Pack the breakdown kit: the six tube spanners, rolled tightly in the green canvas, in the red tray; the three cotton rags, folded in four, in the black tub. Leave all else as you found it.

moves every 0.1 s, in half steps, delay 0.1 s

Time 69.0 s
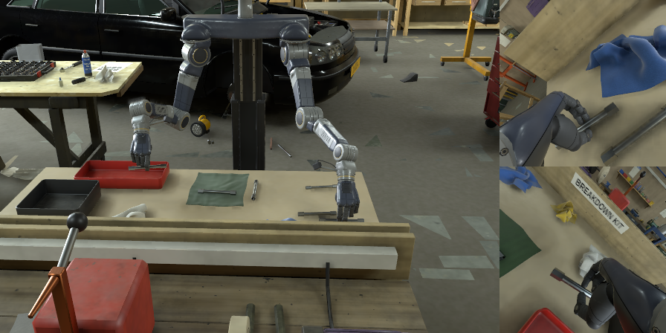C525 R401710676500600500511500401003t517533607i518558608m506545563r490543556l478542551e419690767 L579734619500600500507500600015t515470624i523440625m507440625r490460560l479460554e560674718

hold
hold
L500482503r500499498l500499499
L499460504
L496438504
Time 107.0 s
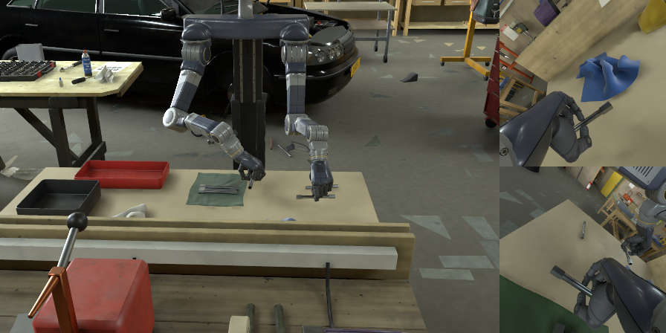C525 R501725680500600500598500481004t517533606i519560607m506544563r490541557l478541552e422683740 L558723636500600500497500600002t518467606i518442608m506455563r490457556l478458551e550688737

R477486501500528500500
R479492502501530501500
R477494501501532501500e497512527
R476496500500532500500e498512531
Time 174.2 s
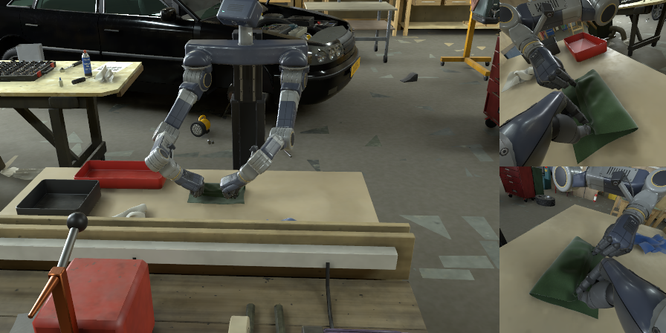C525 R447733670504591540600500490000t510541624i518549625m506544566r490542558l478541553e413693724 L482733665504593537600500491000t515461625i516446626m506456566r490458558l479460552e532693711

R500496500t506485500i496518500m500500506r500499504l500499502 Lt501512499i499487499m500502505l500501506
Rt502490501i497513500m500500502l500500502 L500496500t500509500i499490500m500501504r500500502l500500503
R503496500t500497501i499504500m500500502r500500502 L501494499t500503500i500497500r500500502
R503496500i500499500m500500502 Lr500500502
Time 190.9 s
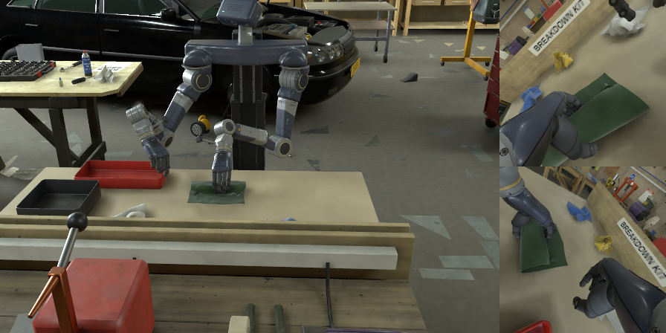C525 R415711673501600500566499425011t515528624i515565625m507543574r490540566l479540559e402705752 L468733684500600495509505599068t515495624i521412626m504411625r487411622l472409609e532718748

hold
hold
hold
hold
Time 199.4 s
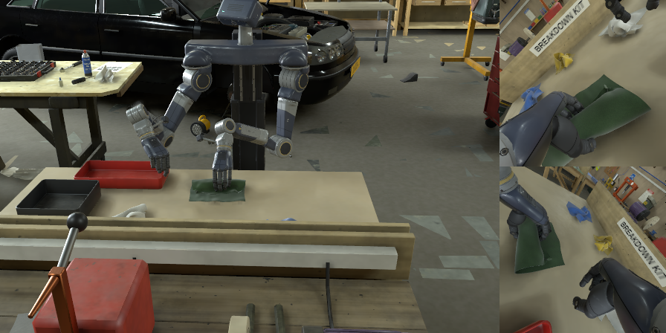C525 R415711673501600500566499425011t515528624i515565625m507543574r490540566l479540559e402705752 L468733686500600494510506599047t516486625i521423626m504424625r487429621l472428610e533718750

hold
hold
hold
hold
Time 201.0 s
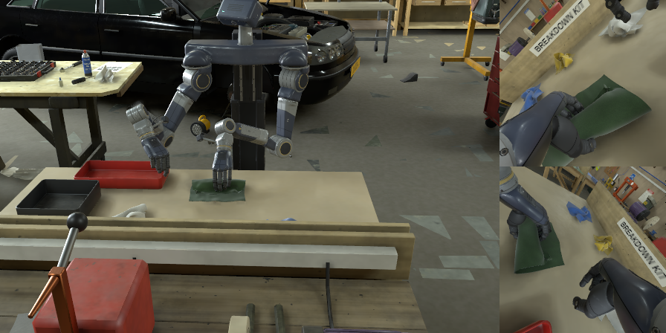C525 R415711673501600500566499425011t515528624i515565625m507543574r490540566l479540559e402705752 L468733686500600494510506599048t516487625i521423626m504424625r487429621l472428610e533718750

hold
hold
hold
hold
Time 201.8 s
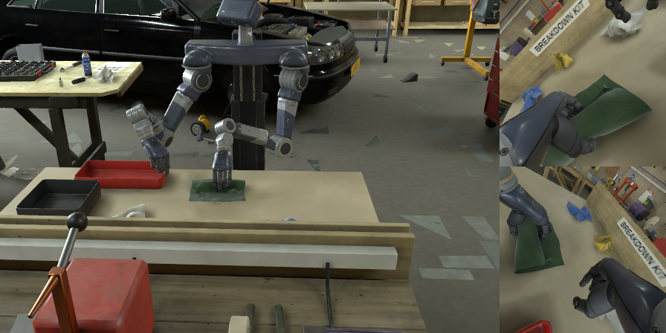C525 R415711673501600500566499425011t515528624i515565625m507543574r490540566l479540559e402705752 L468733686500600494510506599048t516487625i521423626m504424625r487429621l472428610e533718750

hold
hold
hold
hold
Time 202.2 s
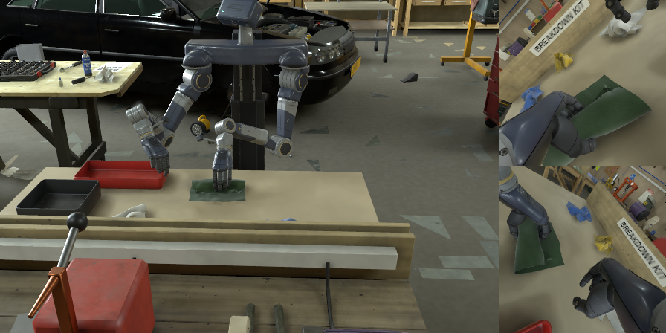C525 R415711673501600500566499425011t515528624i515565625m507543574r490540566l479540559e402705752 L468733686500600494510506599048t516487625i521423626m504424625r487429621l472428610e533718750

hold
hold
hold
hold
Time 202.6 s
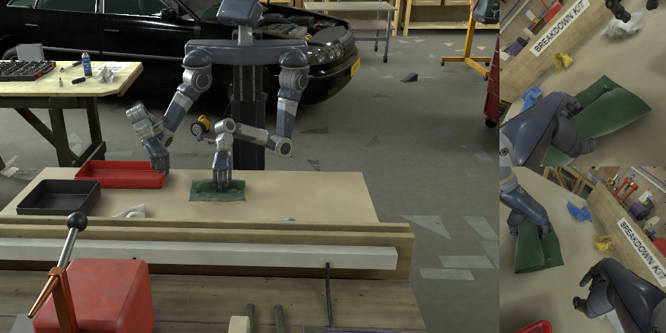C525 R415711673501600500566499425011t515528624i515565625m507543574r490540566l479540559e402705752 L468733686500600494510506599048t516487625i521423626m504424625r487429621l472428610e533718750

L501498501499496501500
L500494503499492501500
hold
L501498501
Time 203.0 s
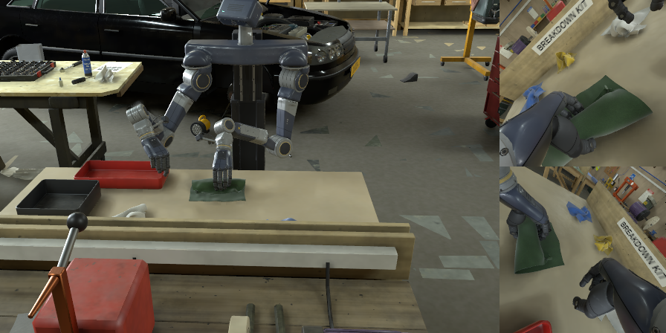C525 R415711673501600500566499425011t515528624i515565625m507543574r490540566l479540559e402705752 L468732686499600493506507600047t515486625i521424625m504425625r487429621l472428610e533718749

hold
hold
L503500503
L503500506500498500500t500497500i500501500r501500500l500499500
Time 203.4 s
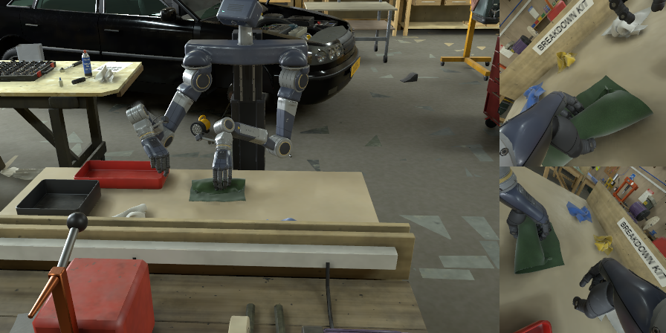C525 R415711673501600500566499425011t515528624i515565625m507543574r490540566l479540559e402705752 L468732686499600493506507600047t515486625i521424626m504425625r487429621l472428610e533718749

Li500499500m500499500r500496500l500495500
L502500504t499498500i500498500m500497500r500493500l500492500
L503500503r500493500l500492500
L503500503i500499500m500498500
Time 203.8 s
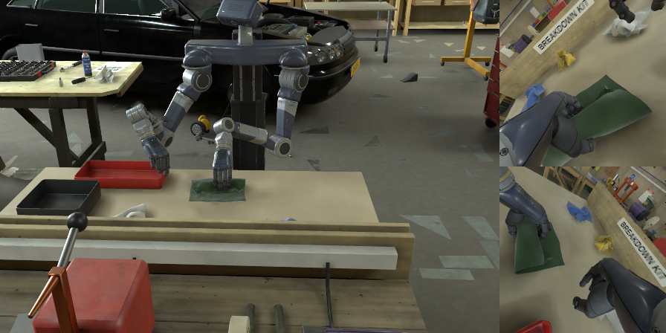C525 R415711673501600500566499425011t515528624i515565625m507543574r490540566l479540559e402705752 L468732687500600493506507600048t515486625i521422626m504422625r487423621l472421610e533718750

Lt500499499
Lt500498499
hold
hold
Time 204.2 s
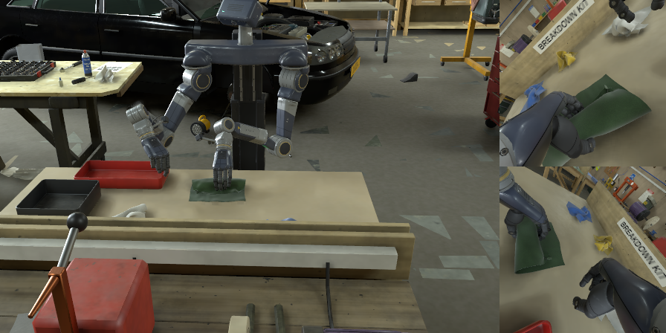C525 R415711673501600500566499425011t515528624i515565625m507543574r490540566l479540559e402705752 L468733687500600493505507600049t515485624i521421626m504421625r487421621l472419610e533718750

hold
Li500501500
hold
hold
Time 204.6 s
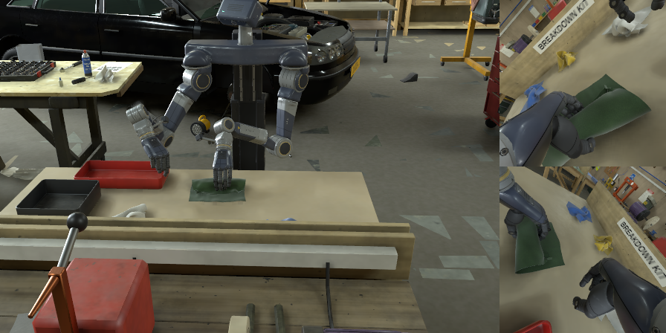C525 R415711673501600500566499425011t515528624i515565625m507543574r490540566l479540559e402705752 L468733687500600493505507600049t515485624i521421626m504421625r487421621l472419610e533718750

hold
hold
Li500502499
Lt499498500
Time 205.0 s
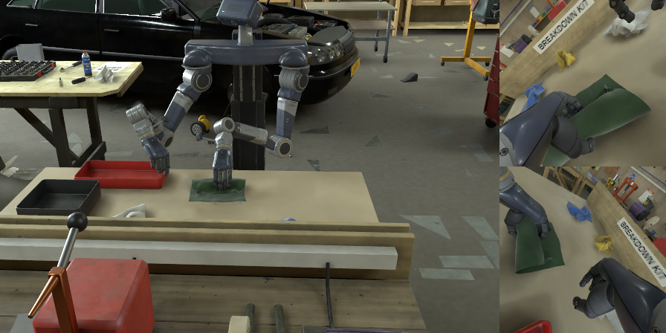C525 R415711673501600500566499425011t515528624i515565625m507543574r490540566l479540559e402705752 L468733687500600493505507600048t515485624i521422625m504421625r487421621l472419610e533718750

hold
hold
hold
hold
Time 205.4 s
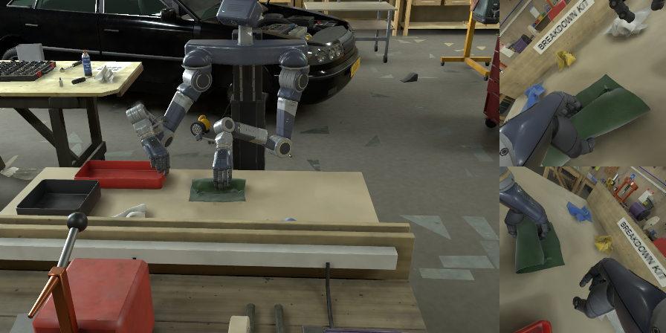C525 R415711673501600500566499425011t515528624i515565625m507543574r490540566l479540559e402705752 L468732687500600493505507600048t515485624i521422625m504421625r487421621l472419610e533718750

Li501501501
Lt500498501
hold
Li500501500
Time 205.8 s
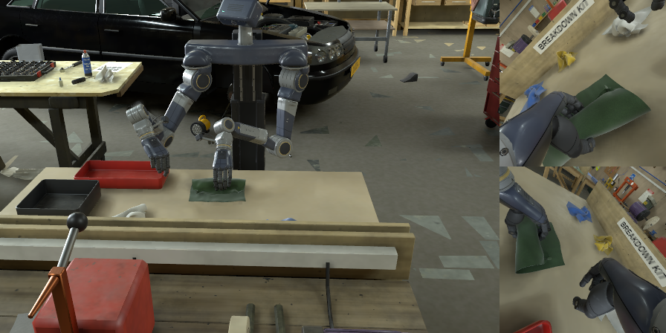C525 R415711673501600500566499425011t515528624i515565625m507543574r490540566l479540559e402705752 L468732687500600493505507600048t515485625i522422626m504421625r487421621l472419610e533718750

Lt500497500
Li499501500
Lt500497499
hold
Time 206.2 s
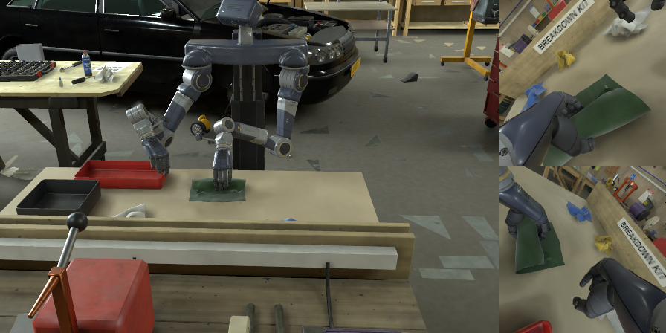C525 R415711673501600500566499425011t515528624i515565625m507543574r490540566l479540559e402705752 L468732687500600493505507600048t515485625i521421626m504421625r487421621l472419610e533718750

hold
hold
hold
Lt501498499i500502499
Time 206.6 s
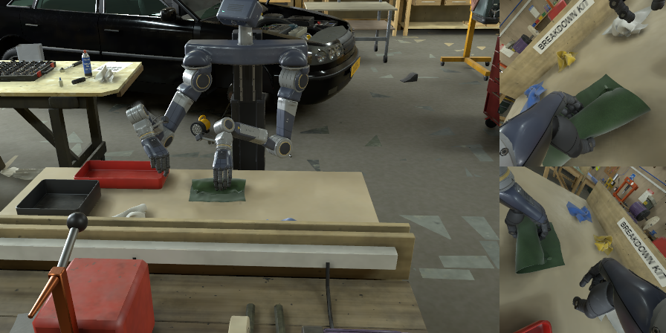C525 R415711673501600500566499425011t515528624i515565625m507543574r490540566l479540559e402705752 L468733687500600493505507600048t515484624i521421626m504421625r487421621l472419610e533718750

hold
hold
Lt500498500i500502500
hold
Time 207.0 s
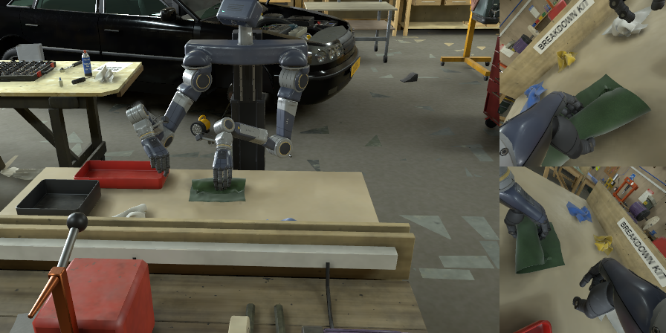C525 R415711673501600500566499425011t515528624i515565625m507543574r490540566l479540559e402705752 L468733687500600493505507600048t516485624i521422625m504421625r487421621l472419610e533718750

hold
hold
hold
hold
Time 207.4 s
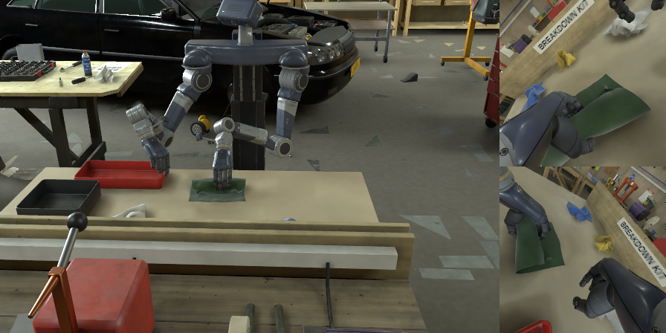C525 R415711673501600500566499425011t515528624i515565625m507543574r490540566l479540559e402705752 L468733687500600493505507600048t515485624i521422625m504421625r487421621l472419610e533718750

hold
Lt499498501
hold
hold
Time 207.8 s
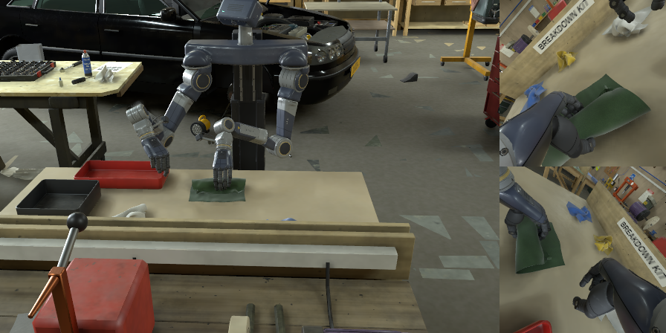C525 R415711673501600500566499425011t515528624i515565625m507543574r490540566l479540559e402705752 L468733687500600493505507600048t515485625i521422625m504421625r487421621l472419610e533718750

Li500501501
hold
Lt500497499
hold
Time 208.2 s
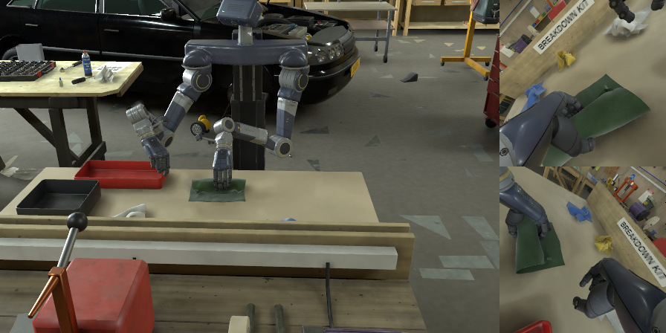C525 R415711673501600500566499425011t515528624i515565625m507543574r490540566l479540559e402705752 L468732687500600493505507600048t515485625i521421626m504421625r487421621l472419610e533718750

hold
Li500502499
hold
hold
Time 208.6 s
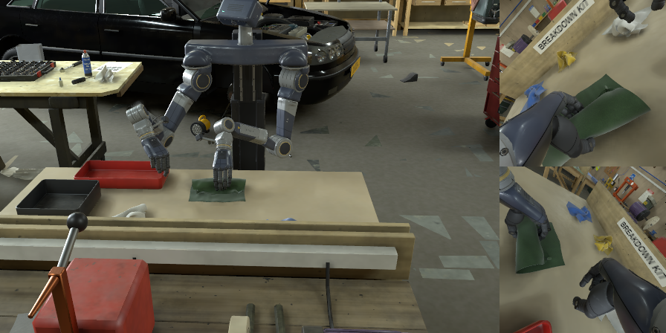C525 R415711673501600500566499425011t515528624i515565625m507543574r490540566l479540559e402705752 L468732687500600493505507600048t515485624i521422625m504421625r487421621l472419610e533718750

hold
hold
hold
hold
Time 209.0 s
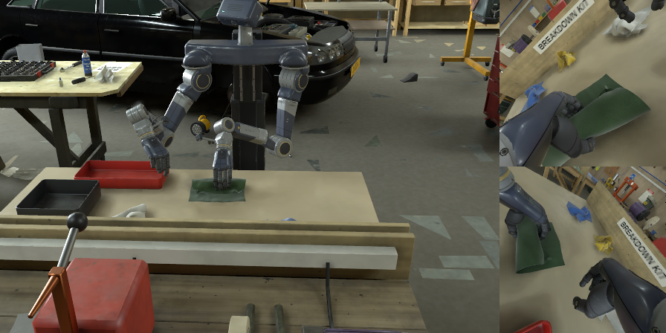C525 R415711673501600500566499425011t515528624i515565625m507543574r490540566l479540559e402705752 L468732687500600493505507600048t515485624i521422625m504421625r487421621l472419610e533718750

hold
hold
hold
hold
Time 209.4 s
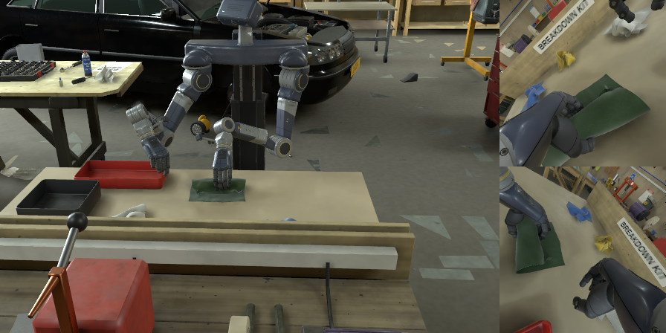C525 R415711673501600500566499425011t515528624i515565625m507543574r490540566l479540559e402705752 L468733687500600493505507600048t515485624i521422625m504421625r487421621l472419610e533718750

L502498504t500497500i500503500m500502500r500501500
Lt500495500i500505500m500505500r500505500l500503500
L502500504
L503500506i500502500m500501500r500505500l500506500
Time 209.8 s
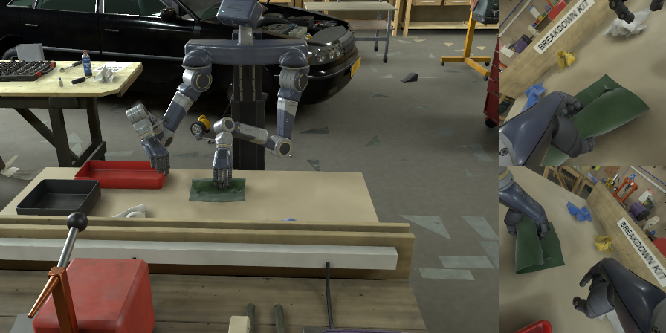C525 R415711673501600500566499425011t515528624i515565625m507543574r490540566l479540559e402705752 L468732687499600493505507600045t515484625i521424625m504424625r487425621l472421610e533718750

Lt501491499i500504500m500501500r500504500l500505500
L502502507
hold
L502500504t500492499i500505499m500502499r500503500l501502500
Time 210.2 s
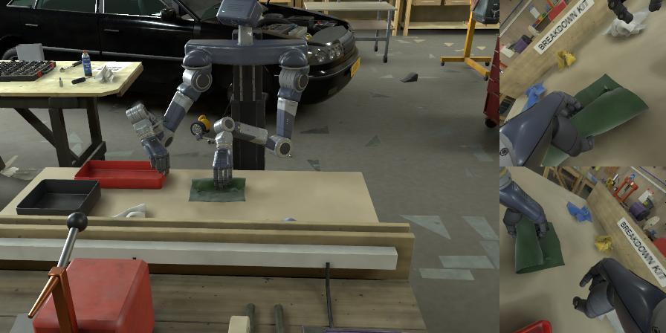C525 R415711673501600500566499425011t515528624i515565625m507543574r490540566l479540559e402705752 L468732688499600493506507600042t515481624i521424626m504424625r487427622l472426610e533718750

L502500504m500503499
hold
hold
hold
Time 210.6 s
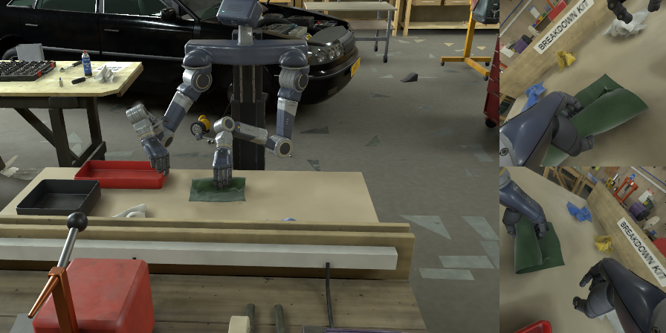C525 R415711673501600500566499425011t515528624i515565625m507543574r490540566l479540559e402705752 L468732688500600493506507600040t515481624i521425625m504425625r487429622l473428610e533719750

Lt500493499l500501500
hold
hold
L501500501500502500500t500493499
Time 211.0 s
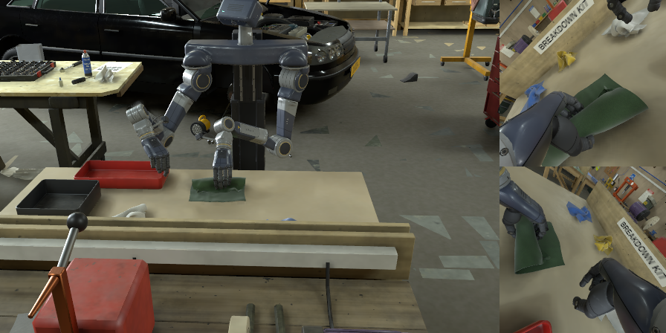C525 R415711673501600500566499425011t515528624i515565625m507543574r490540566l479540559e402705752 L468732689500600493506507600039t515480624i521425625m504426625r487429622l473428610e533719750

Lr500502500
L501500501500500500500
Lt500493499
Li500505500
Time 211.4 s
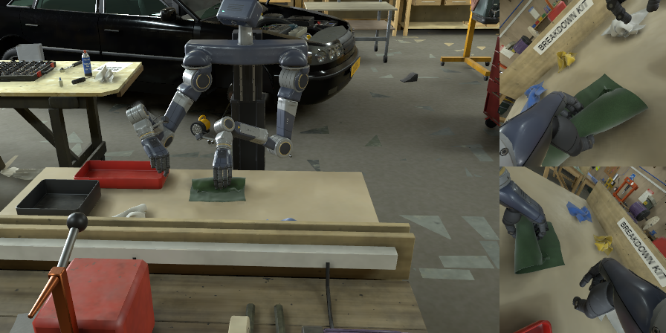C525 R415711673501600500566499425011t515528624i515565625m507543574r490540566l479540559e402705752 L468732688500600493506507600039t515480624i521425625m504426625r487429622l473428610e533719750

hold
Lm500502500
Lt500493499l500501500
Lt500494499
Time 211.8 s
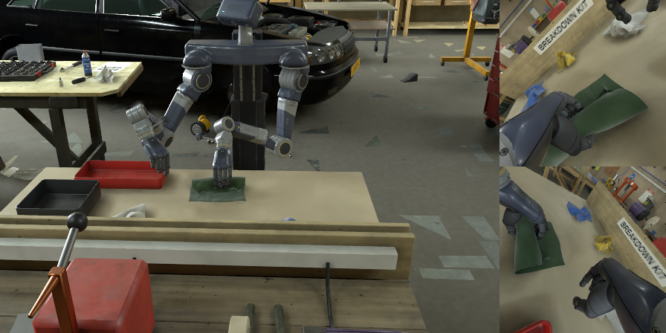C525 R415711673501600500566499425011t515528624i515565625m507543574r490540566l479540559e402705752 L468732688500600493506507600038t515479624i521426626m504426625r487430622l473429610e533719750

Lt500496499i500504499
Li500503499l500501500
Lt500498500
hold
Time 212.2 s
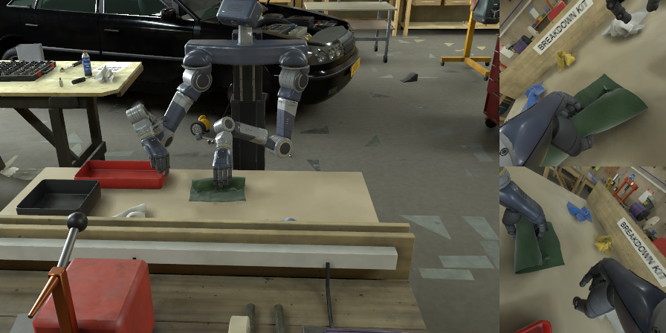C525 R415711673501600500566499425011t515528624i515565625m507543574r490540566l479540559e402705752 L468732688500600493506507600038t515480624i521425625m504426625r487430622l473430610e533719750

Lt500494500i500504500
L503500503t500491499i500505500m500502500r500502499
Lt500490499
Lt500493499
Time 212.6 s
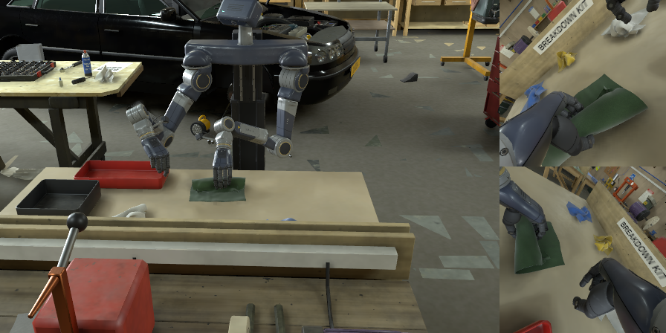C525 R415711673501600500566499425011t515528624i515565625m507543574r490540566l479540559e402705752 L468732689500600493506507600036t515479624i521427626m504428625r487430622l473430610e533719750

Lt500495499r500501500l500501500
Lt500495499i500504499
hold
Lt500495500r500501500
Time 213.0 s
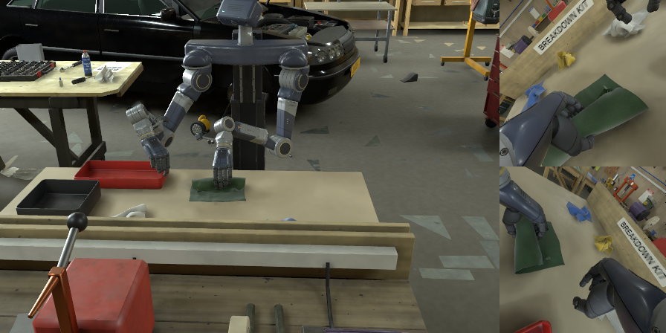C525 R415711673501600500566499425011t515528624i515565625m507543574r490540566l479540559e402705752 L468732688500600493506507600040t515481625i521425626m504426625r487430622l473431610e533719750

hold
Lt500492499
Lt500492499
Lt500493499
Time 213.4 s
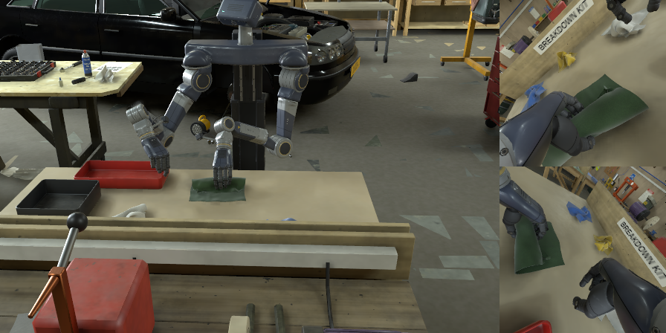C525 R415711673501600500566499425011t515528624i515565625m507543574r490540566l479540559e402705752 L468732688500600493506507600042t516482625i521425625m504426625r487430622l473431610e533719750

Rt500498500i500501500
R510500498500504500500 Lt500492499i500506500
R521504492501510499500 Lt500490498m500504499
R533506487501516499500 Lt500489498i500507499
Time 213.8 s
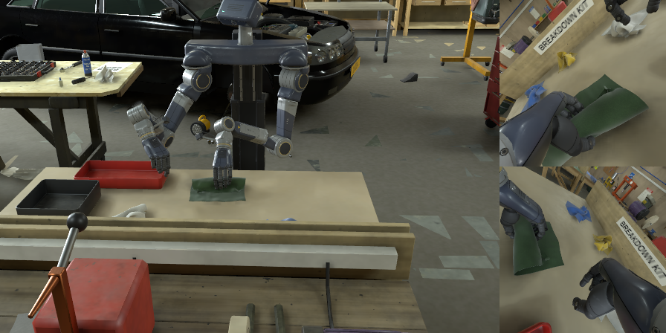C525 R417712672501600500564499423013t515527625i515566625m507544574r490540566l479540559e403706751 L468732688500600493506507600043t516483625i521424626m504425626r487429622l473431610e533719750

R540508483501520499500
R542508481503520497500
R542508481501520496500 Lt500488498
R543510483501522496500
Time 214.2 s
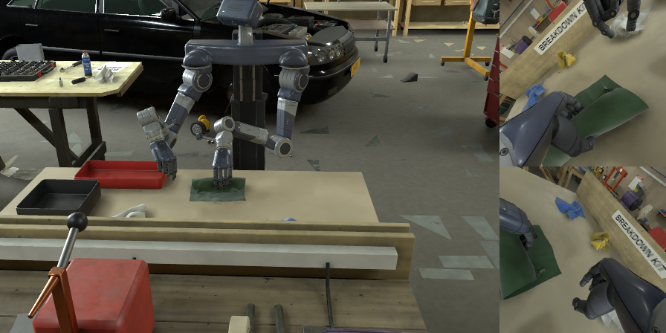C525 R426714668504600502551499414013t515527625i515566625m507544574r490540566l479540559e407708750 L468732688500600493506507600044t516484625i521424626m504425626r487429622l473431610e533718750

R543510483503522497500
R543508483501522499500
R543510483500522497500
R542512487500522494500
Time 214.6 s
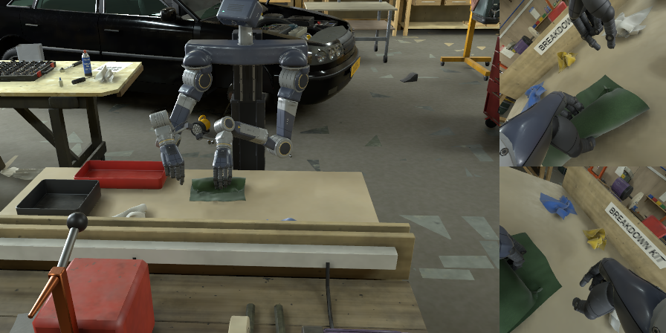C525 R435716664506600502536500407013t515527625i515566625m507544574r490540566l479540559e412710748 L468732688500600493506507600045t516484625i521424626m504424626r487429622l473431610e533718750

R542512490502522491500
R542514498504522487500
R540518504502522483500
R539520508502522480500
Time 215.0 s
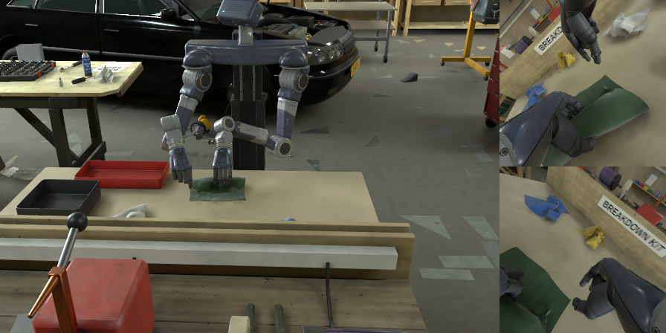C525 R444720663516599503520499402013t515527625i515566625m507544574r490540566l479540559e417713750 L468732688500600493506507600045t516484625i521424626m504424626r487429622l473431610e533718750

R540522510502520480500
R536522511502520480500
R533524511502522480500
R527528512502518486500
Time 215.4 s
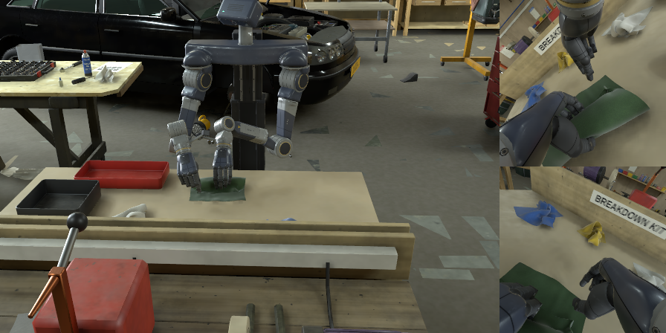C525 R452725665532595501504499400013t515527625i515566625m507544574r490540566l479540559e424717756 L468732688500600493506507600045t516484625i521424626m504424626r487429622l473431610e533718750

R520530511501510496500
R512526508500506500500
R506520505
R504510504
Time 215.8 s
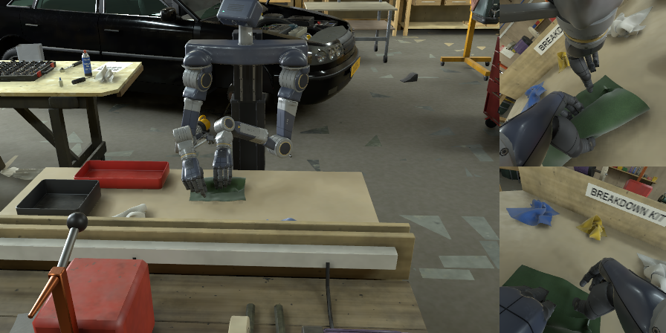C525 R455731666534594499498500400013t515527625i515566625m507544574r490540566l479540559e428719761 L468732688500600493506507600045t516484625i521424626m504424626r487429622l473431610e533718750

R503502503
hold
hold
hold
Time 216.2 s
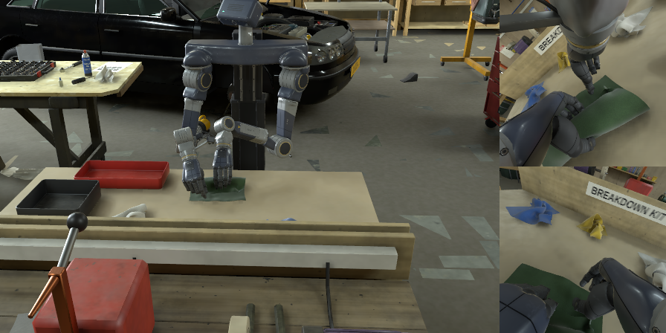C525 R455731666534594499498500400013t515527625i515566625m507544574r490540566l479540559e429720761 L468732688500600493506507600045t516484625i521424626m504424626r487429622l473431610e533718750

hold
hold
hold
hold
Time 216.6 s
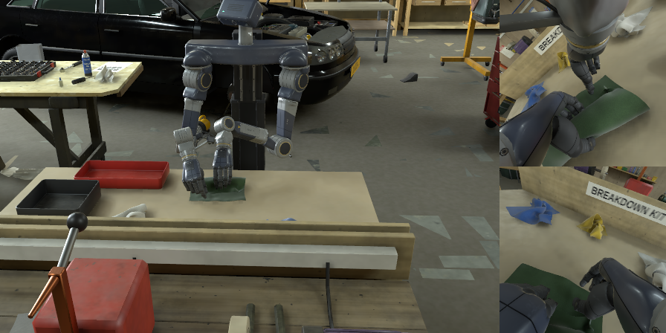C525 R455731667534594499498500400013t515527625i515566625m507544574r490540566l479540559e429720761 L468732688500600493506507600045t516484625i521424626m504424626r487429622l473431610e533718750

hold
hold
hold
hold
hold
